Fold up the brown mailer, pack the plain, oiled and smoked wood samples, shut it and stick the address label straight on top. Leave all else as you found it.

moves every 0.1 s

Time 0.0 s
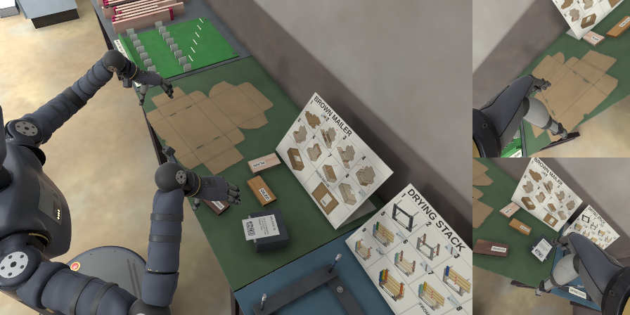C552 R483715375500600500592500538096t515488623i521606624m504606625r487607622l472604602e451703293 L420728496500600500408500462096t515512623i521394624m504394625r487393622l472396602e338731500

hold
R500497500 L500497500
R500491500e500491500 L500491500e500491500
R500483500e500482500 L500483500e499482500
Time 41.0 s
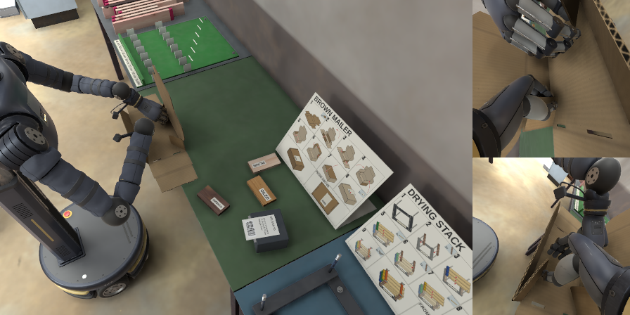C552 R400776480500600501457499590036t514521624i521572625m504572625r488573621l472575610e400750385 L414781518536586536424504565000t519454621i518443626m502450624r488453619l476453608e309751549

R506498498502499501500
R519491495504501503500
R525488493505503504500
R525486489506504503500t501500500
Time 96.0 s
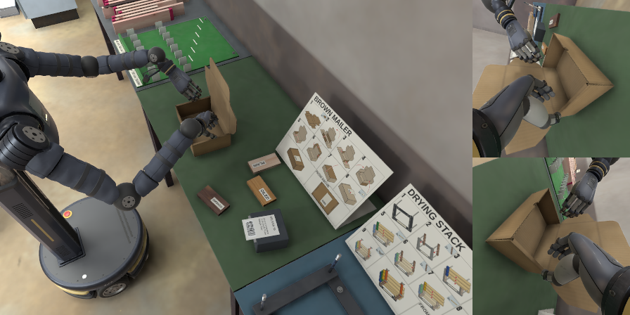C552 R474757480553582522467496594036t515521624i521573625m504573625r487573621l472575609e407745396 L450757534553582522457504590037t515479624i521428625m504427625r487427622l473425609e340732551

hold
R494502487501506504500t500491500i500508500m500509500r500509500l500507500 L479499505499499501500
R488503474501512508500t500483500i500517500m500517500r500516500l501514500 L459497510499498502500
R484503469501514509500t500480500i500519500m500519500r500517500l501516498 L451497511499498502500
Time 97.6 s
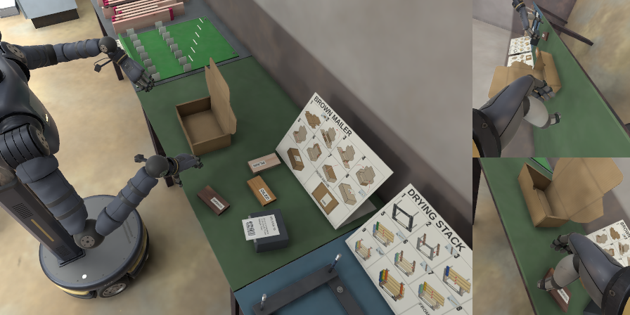C552 R452764432516599501544493590079t515500624i521593625m504594625r487594622l473595607e381755368 L397753545544587524448503585037t515479624i521428625m504427625r487427622l473425609e290730569

R486504470500514509500
R486505469501514509500
R488505471501513509500
R493503482500508506500
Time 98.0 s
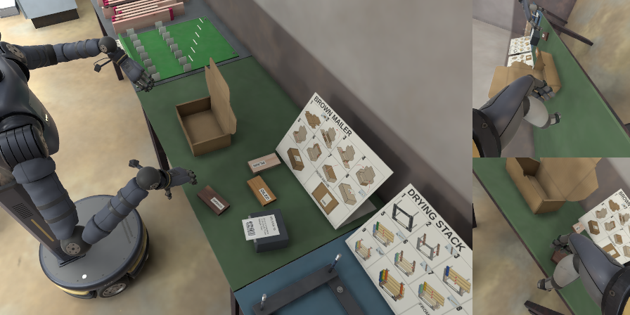C552 R445766418501600500564499577079t515500624i521593625m504594625r487594622l473595607e372756362 L397753545544587524448503585037t515479624i521428625m504427625r487427622l473425609e290730569

R497501495
hold
R500500501
hold
hold
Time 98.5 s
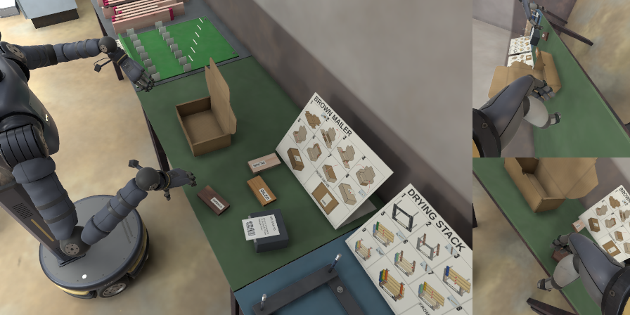C552 R445766418500600500564500577079t515500624i521593625m504594625r487594622l473595607e372755362 L397753545544587524448503585037t515479624i521428625m504427625r487427622l473425609e290730569

B500500495
B500500481
R500500499 L500500499 B500500466
B500500460
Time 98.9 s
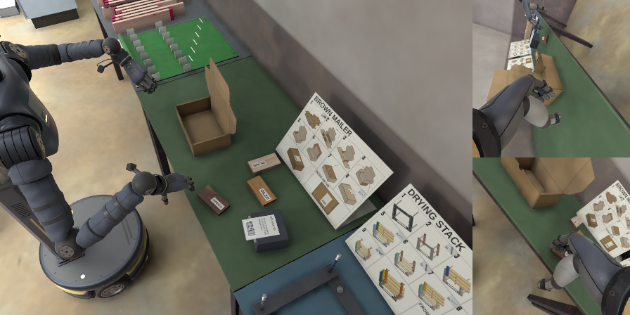C552 R443766413500600499567500574079t515500624i521593625m504594625r487594622l473595607e367755358 L400753542545587522451504587037t515479624i521428625m504427625r487427622l473425609e297730570

L501500498 B500500468
L500500500 B501500485
R500500502 B509500498
L499501503 B523500503
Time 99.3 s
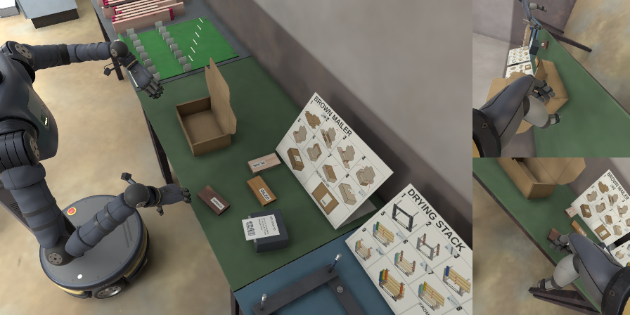C552 R441766401500600500572500569079t515500624i521593625m504594625r487594622l473595607e363755355 L408753534546587519458503591037t515479624i521428625m504427625r487427622l473425609e306730571

R502501502 L502502502 B538500503
B548500503
B553500503
B552500503
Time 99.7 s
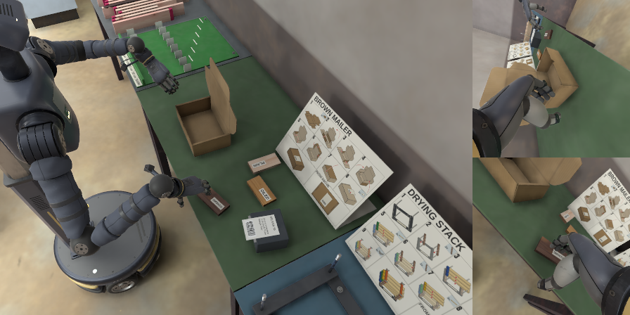C552 R458767410500600500572500570079t515500624i521593625m504594625r487594622l473595607e382755363 L424753542546587519457503590037t515479624i521428625m504427625r487427622l473425609e323730578

B545500502
B532500502
B517500501
hold
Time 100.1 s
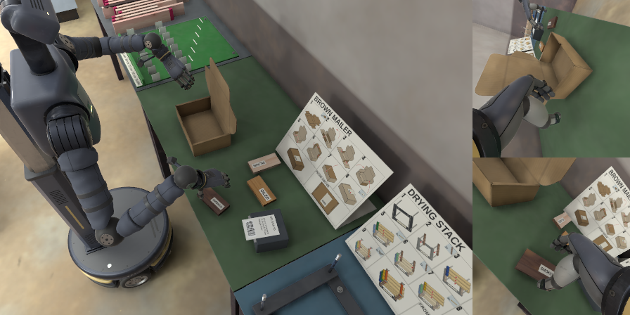C552 R475767418500600499571501570079t515500624i521593625m504594625r487594622l473595607e397755369 L440754550546587519457503590037t515479624i521428625m504427625r487427622l473425609e336730584

hold
hold
hold
hold
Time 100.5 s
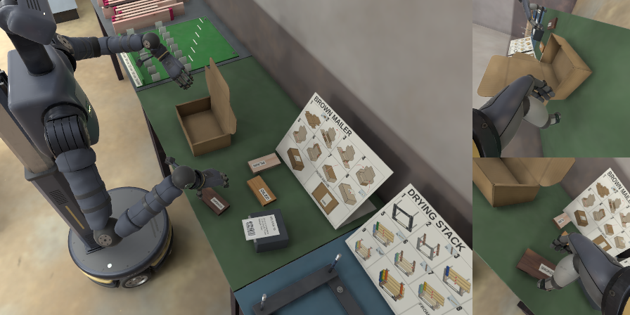C552 R474766417500600500571500570079t515500624i521593625m504594625r487594622l473595607e396755369 L439753549546587519457503590037t515479624i521428625m504427625r487427622l473425609e336730584

hold
hold
hold
hold
